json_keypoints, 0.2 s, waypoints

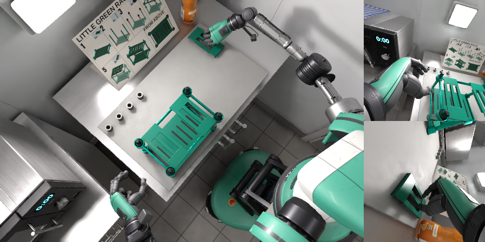R 723 -311 53, 62 -1 -78, 1 100 -1, 8, tips 15 30 125, 16 63 126, 6 43 74, -10 40 65, -21 39 60. L 510 350 290, 30 -68 -67, -91 -41 0, 42, tips 15 -18 124, 24 -75 125, 7 -76 125, -10 -40 66, -21 -39 60. Base. Camera 382 273 1069, 17 -20 -97, -76 -65 0
{"right": {"points": [648.4, -309.6, 146.8, 722.5, -325.6, 52.7, 722.9, -297.2, 52.5], "thumb": [14.7, 29.8, 124.8], "index": [15.6, 63.1, 125.7], "middle": [6.2, 43.2, 74.2], "ring": [-9.6, 40.0, 65.5], "little": [-21.4, 38.8, 59.6]}, "left": {"points": [473.4, 431.4, 370.6, 481.6, 337.3, 290.3, 538.2, 362.6, 290.4], "thumb": [15.3, -18.5, 124.0], "index": [24.2, -75.2, 125.2], "middle": [6.7, -75.6, 125.4], "ring": [-9.9, -40.0, 66.1], "little": [-21.5, -38.7, 59.8]}, "base": [0.0, 0.0, 0.000]}

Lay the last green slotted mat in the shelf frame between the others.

{"right": {"points": [648.6, -309.5, 144.4, 722.7, -323.6, 50.3, 723.1, -299.2, 50.1], "thumb": [14.7, 32.7, 124.8], "index": [15.6, 61.1, 125.7], "middle": [6.1, 43.1, 74.2], "ring": [-9.7, 40.1, 65.6], "little": [-20.9, 38.9, 59.0]}, "left": {"points": [473.5, 431.5, 370.5, 481.5, 337.3, 290.2, 538.3, 362.7, 290.3], "thumb": [15.4, -18.2, 124.0], "index": [24.2, -75.3, 125.1], "middle": [6.7, -75.7, 125.3], "ring": [-9.9, -39.9, 65.7], "little": [-21.3, -38.6, 59.8]}, "base": [-0.1, -0.1, 0.000]}
